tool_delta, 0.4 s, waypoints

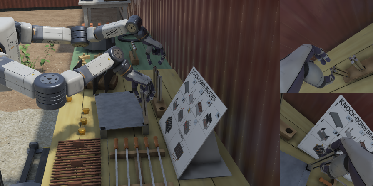R 8 571 1268, 9 99 -5, 99 -9 11, 15, tips 15 32 124, 23 61 126, 7 62 125, -10 42 56, -22 42 51. L 70 531 1641, -1 100 1, -99 0 -16, 36, tips 15 -21 125, 24 -72 126, 6 -72 125, -10 -40 66, -21 -39 59. Base. Camera 732, -1 39 92, 100 2 0

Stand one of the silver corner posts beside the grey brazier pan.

R502497501502502500485t502518494i498490496m499491496r500500500l501499501 L500500500500500500501t500500500i500500500m500500500r500500500l500500500 B500500500
